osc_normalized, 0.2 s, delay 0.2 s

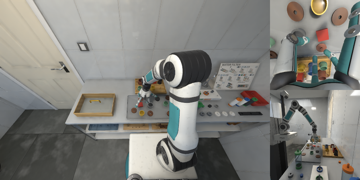R 502 90 100, 0 0 -100, 88 48 0, 59, tips 0 -37 146, 113 -37 129, 22 30 146, -23 31 147, -111 -36 131. Base. Camera 19 187 820, 64 -1 -77, -1 -100 0

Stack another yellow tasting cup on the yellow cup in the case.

[-0.244, 0.058, -0.072, -0.005, -0.008, -0.014, 0.24, 0.000, 0.000, 0.000, 0.000, 0.000, 0.000, 0.000, 0.000, 0.000, 0.000, 0.000, 0.000, 0.000, 0.000, 0.000, 0.000, 0.000, 0.000]
